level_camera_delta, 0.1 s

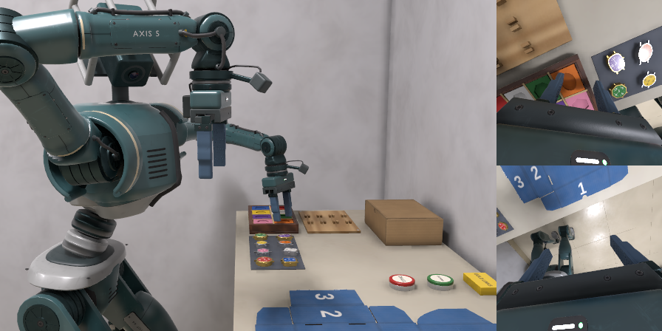R -58 132 823, 0 100 0, -12 0 -99, 110. L 102 392 1483, 13 99 -9, -57 0 -82, 56. Base. Camera 1246, 0 16 99, 100 1 0

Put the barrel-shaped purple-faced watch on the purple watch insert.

R500501500500500500500 L500501461506537506500 B500500500
